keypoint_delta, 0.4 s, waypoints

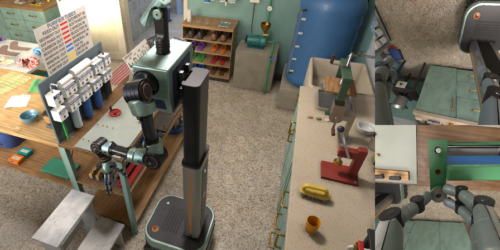R -246 1061 1997, 0 100 1, 20 -1 98, 17, tips 0 -17 145, 12 16 146, -12 17 146. L -384 1216 1034, 29 92 -28, 38 16 91, 126, tips 0 75 145, 12 -74 147, -12 -74 147. Base. Camera 1293, -1 62 78, 100 1 0

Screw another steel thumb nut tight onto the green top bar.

R499501502487500526510501471t500507497i500493498m500494498 B500500500
